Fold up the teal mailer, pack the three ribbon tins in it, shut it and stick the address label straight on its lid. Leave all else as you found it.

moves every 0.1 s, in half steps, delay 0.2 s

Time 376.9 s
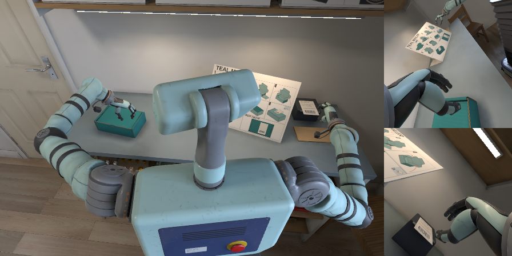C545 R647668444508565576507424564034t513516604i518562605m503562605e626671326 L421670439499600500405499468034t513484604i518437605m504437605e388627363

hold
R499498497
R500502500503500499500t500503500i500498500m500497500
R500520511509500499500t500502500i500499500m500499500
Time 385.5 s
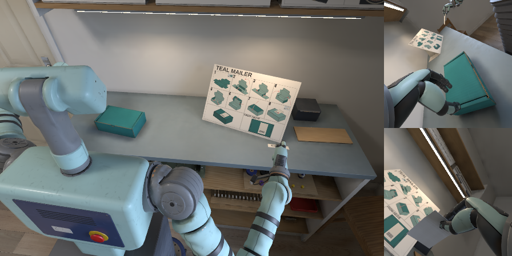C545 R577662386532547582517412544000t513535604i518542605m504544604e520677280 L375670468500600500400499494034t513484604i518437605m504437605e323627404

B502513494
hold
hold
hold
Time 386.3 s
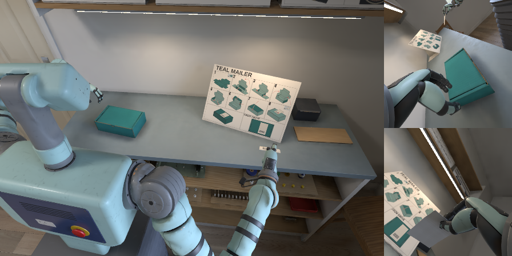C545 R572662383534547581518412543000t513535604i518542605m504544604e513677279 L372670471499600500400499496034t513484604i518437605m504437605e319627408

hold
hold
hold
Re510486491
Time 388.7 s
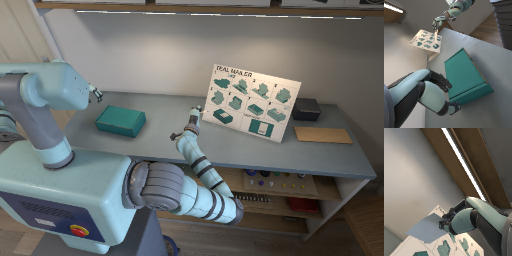C545 R499662442527547584514412545000t514533605i521539604m504545605e524682337 L372670472499600500400499496034t513484604i518437605m504437605e318627408

R399494527501498503500e417526557
R398496522502500505500
R396496517502502505500
R395494514502502505500e415508545 L519504505500510500500
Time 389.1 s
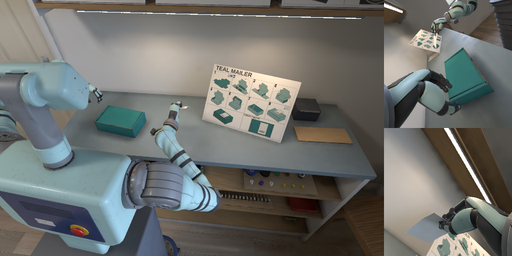C545 R477662449526547585515412545000t514533605i521539604m504545605e506688349 L372670472499600500400499497034t513484604i518437605m504437605e318627408

R395494513502502507500e438488558 L540510513501520498500
R399498514t506518492i495491496e455472571 L535508509501516498500
R401498515500502504500e456464573 L516502502
R398496511500502504500e437468560
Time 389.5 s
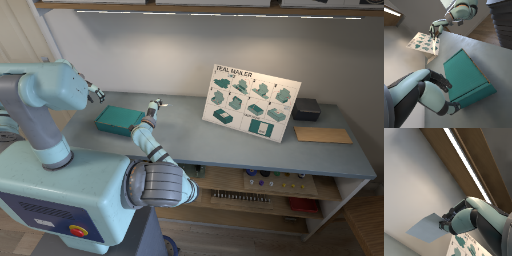C545 R453662452526547585520412543000t514533605i521539604m504545605e490687361 L377672474500600500400500506034t513484604i518437605m504437605e325629412

R396496511e421474541 L500494496
R396496511e424464544
R395498513499498502500e434444559
R399502514e434430563
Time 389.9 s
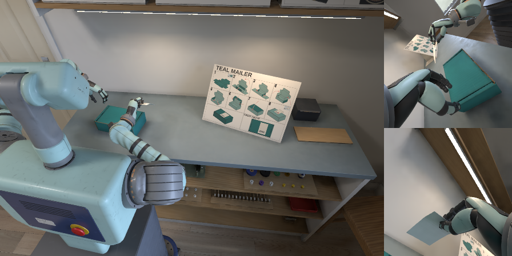C545 R430662455526547584522412542000t514534604i519541605m504545604e474679372 L377672474500600500400500507034t513484604i518437605m504437605e325629412

R403500515e429422555
R437498509499500502500e448444532
R478496501e481478512
R500496496e499496504
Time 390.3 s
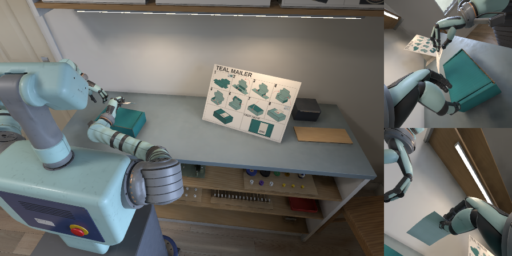C545 R408662459526546585522412541000t514534604i519541605m504545604e460665382 L377672474500600500400500507034t513484604i518437605m504437605e325629412

hold
hold
hold
L501498498
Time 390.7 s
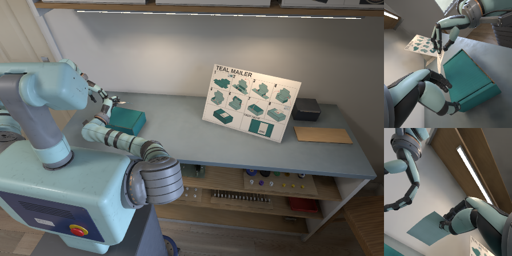C545 R407662458526547585523412542000t514534604i519541605m504545604e460665383 L377672474500600500400500507034t513484604i518437605m504437605e325629412

R502496501
L503496497
hold
hold
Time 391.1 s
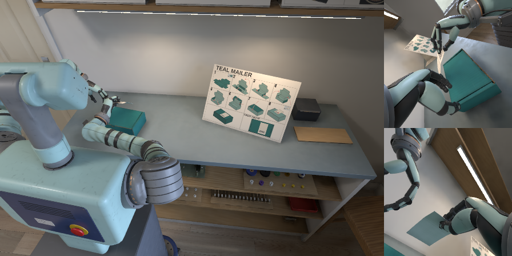C545 R407662459525547584523412542000t514534604i519541605m504545604e460665383 L377672474500600500400500507034t513484604i518437605m504437605e325629412

hold
R500510489501502503500e497496501
R500522483502504505500e496492505
R501526481502506507500e493490506
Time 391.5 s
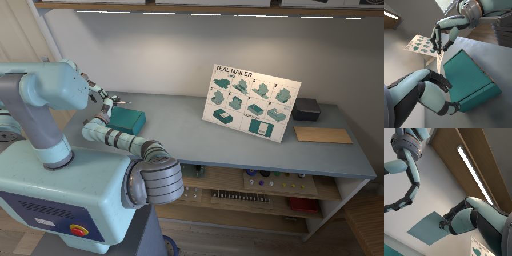C545 R407663459525547584523412542000t514534604i519541605m504545604e460665383 L378672474500600500400500507034t513484604i518437605m504437605e325629412

R502524484502506507500e492490504
R502512488e493492502
R502502494e496496500
hold
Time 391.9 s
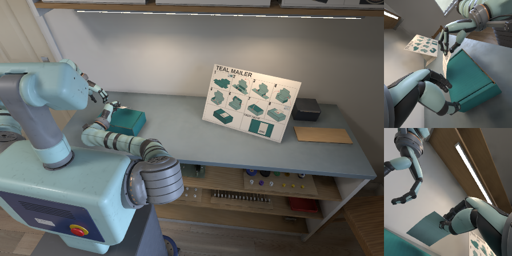C545 R406669456526547584529413539000t514534604i519541605m504545604e459663384 L378672474500600500400500507034t513484604i518437605m504437605e325629412

hold
hold
R501496496
R502496494
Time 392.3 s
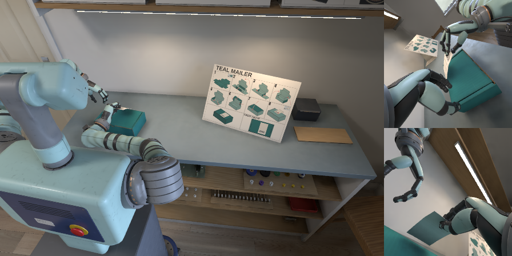C545 R406669456526547584529413540000t514534604i519541605m504545604e459663384 L378672474500600500400500507034t513484604i518437605m504437605e325629412

hold
hold
hold
R501508498e493490506 L536500488
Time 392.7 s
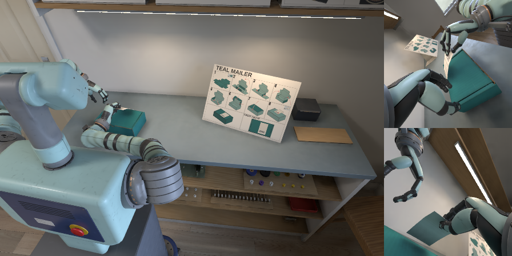C545 R406669455526547584529413540000t514534604i519541605m504545604e459663384 L378672474500600500400500507034t513484604i518437605m504437605e325629412

R501520498500502500500e490484509 L572502479
R499524491e491486507 L583502477
R498526482e490490503 L584504475
R497528480e491492501 L582508475500500500500
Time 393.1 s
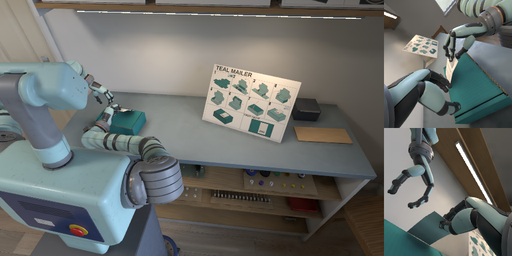C545 R406672455527547584529413539000t514534604i519541605m504545604e458662385 L387673472500600500400500507034t513484604i518437605m504437605e327630413

R497530480499500502500e487494500 L577512475
R497530484e487502495 L564534477
R499528487e489508490 L547552481
R499516491 L526544488
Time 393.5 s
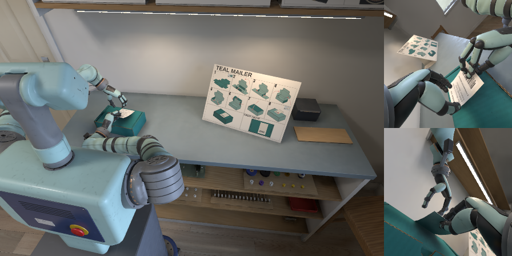C545 R405681451527547584529413539000t514534604i519541605m504545604e456660385 L406678467500600500400500507034t513484604i518437605m504437605e335633417

R501504496 L508526495
L501516496
L501514498
L499514497
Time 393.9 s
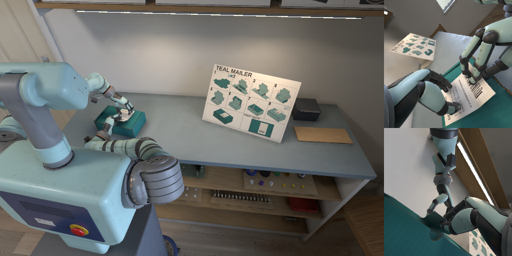C545 R405683451527547584529413539000t514534604i519541605m504545604e455661384 L409685466500600500400500507034t513484604i518437605m504437605e337637417

hold
hold
Rt504514494i498493497m500497498 L499512497t500500501
Rt501505498i499498499m500499499 Lm499500501
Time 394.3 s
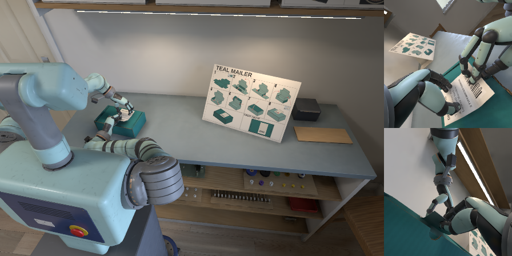C545 R405683451527547584529413540000t514534604i519541605m504544604e455661383 L409686466500600500400499507034t513484604i518437605m504437605e338637417

Rt500499500i500501500m500501500
R501494496t500499500i501502501m500502500
Rt501499500i501503501m500503501
Rt500500499i501504501m500503500
